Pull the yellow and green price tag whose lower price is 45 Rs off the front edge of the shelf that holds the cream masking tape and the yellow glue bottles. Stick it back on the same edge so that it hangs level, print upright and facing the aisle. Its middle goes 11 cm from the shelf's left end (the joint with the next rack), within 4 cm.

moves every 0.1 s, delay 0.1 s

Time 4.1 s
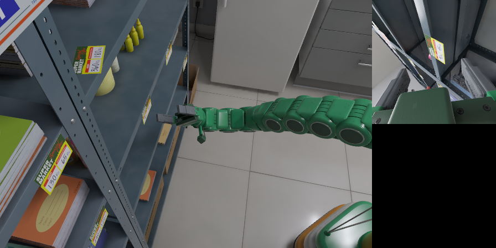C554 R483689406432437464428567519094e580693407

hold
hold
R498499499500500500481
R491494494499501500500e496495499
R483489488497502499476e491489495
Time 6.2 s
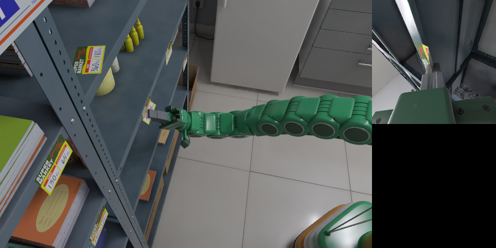C554 R468678397429436471430569518000e571686398

R498495501500502500500
R499495501500505500500
R500495501500506500500
R501494500500507500500
R501494500501508501500
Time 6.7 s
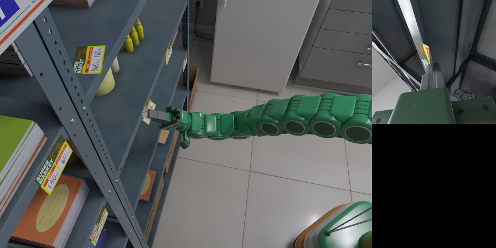C554 R468678397427436475432570520000e571682396

R502494500501509501500
R504494500501508502500
R504495500501506502500
R503498500501504501500
R504498499
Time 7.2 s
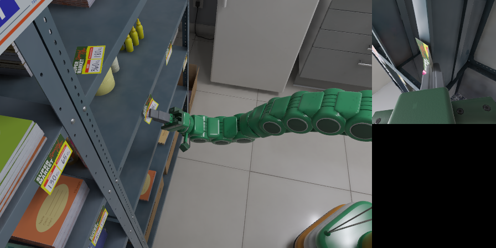C554 R470677397425436483434570529000e570677393

R507499498500497500500
R511499497500494500500
R513500497500493500500
R512501497500493500500
R507502498
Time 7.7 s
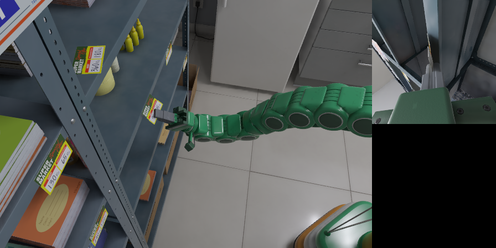C554 R475676396427436478432569524000e573674397

R502501499
hold
hold
hold
hold
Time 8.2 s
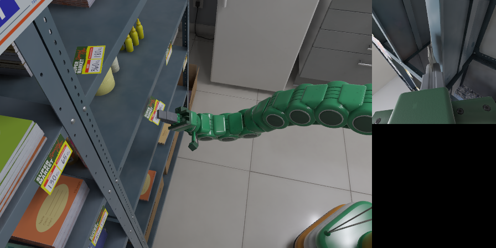C554 R476677395427436476432569523000e573675397

hold
hold
hold
hold
hold
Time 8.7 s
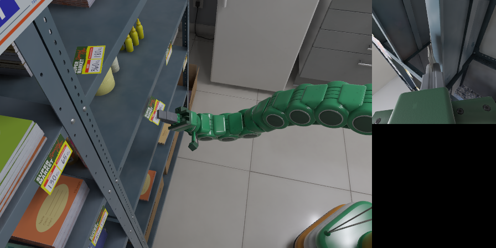C554 R476677395427436476432569523000e573675397

hold
hold
hold
R499500489499500501500
R499500477499499502500
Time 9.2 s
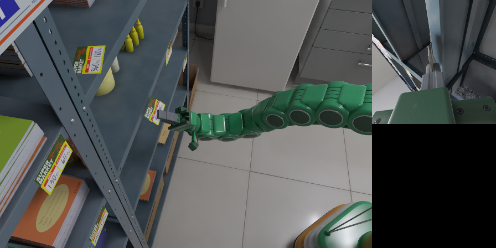C554 R476677395427436477431569522000e573675396

R497500465499499502500
R496500459499499502500
R495500456498499503500
R493500455498499503500
R490501454499499503500
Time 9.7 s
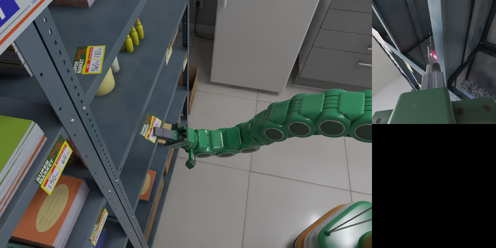C554 R473677374431432477428567519000e567676380

R489501457499500503500
R489501466498500502500
R489500475
R490499484500499501500
R491499493
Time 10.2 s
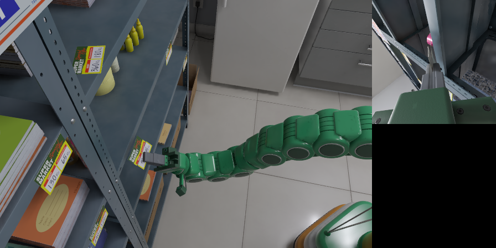C554 R467678355434429478425564517000e563682366

R489500499
R486501502
R485501504
R485499505
R491501504
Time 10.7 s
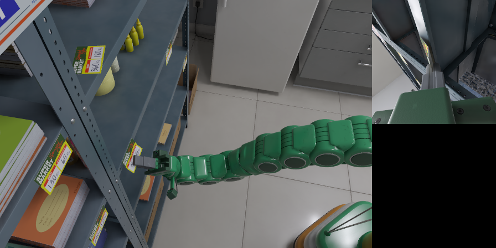C554 R460677355434428477425564517000e562691365

R494500503
hold
R497500502499500498500
hold
hold
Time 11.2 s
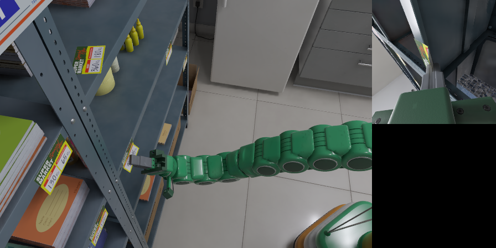C554 R459677355435428477424563518000e561692365

R499500502
R501500502
R503500501
R505500501
hold
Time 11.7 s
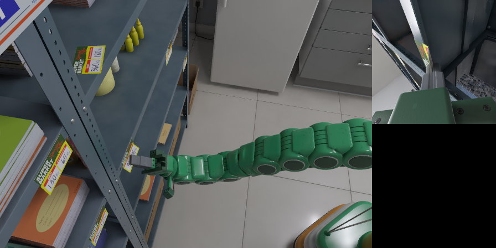C554 R459677355433429477426564517000e561689365

hold
hold
R505500501500500502534
hold
hold
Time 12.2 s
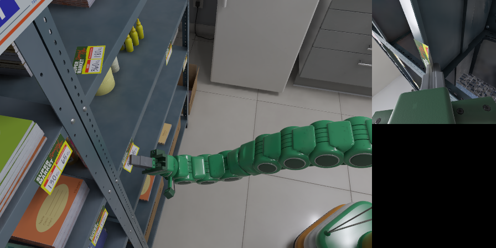C554 R460678355433429478426565518012e561688365

hold
hold
hold
R503503501500500499519
R509510503
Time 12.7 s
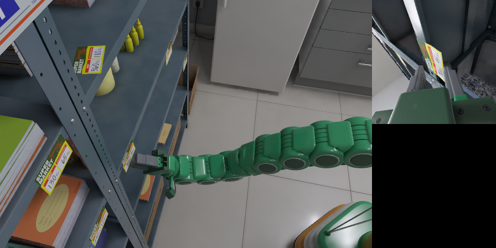C554 R460678355434429478425564517034e562688366

R517517506500501498530
R525524507500501497500
R531522506501501496526
R534521503503502495500
R529515500503502497500
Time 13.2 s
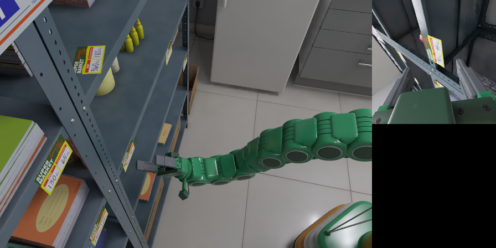C554 R473689358429433479430569520092e567682370

R515506499
R504502499500500500500e501500497
Re500501494
Re500501493
hold
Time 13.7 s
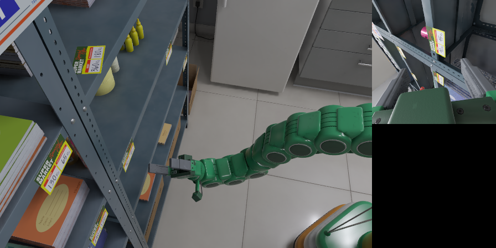C554 R479691358427435478432570522093e568681369

Re501502493
Re501502491
R500500500500500500500e502502492
Re502502492
Re502502491
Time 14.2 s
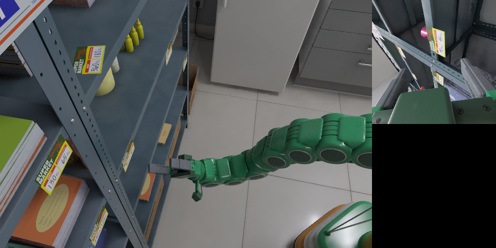C554 R479692358427435478432570522093e569682365

Re502502491
Re502503491
Re503503491
R512500498501500498500
R530502495503501496500
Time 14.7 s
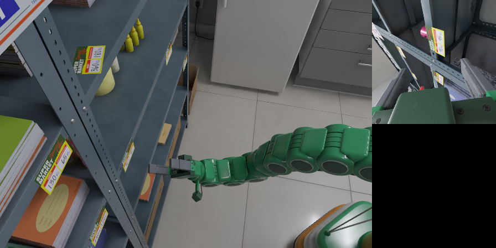C554 R479692357427436477432570522093e571682362

R540501492504501495500e526474516
R541500489505500495500e530476519
R536496489504499496500
R529496491503499497500
R519497493502499499500e512491517
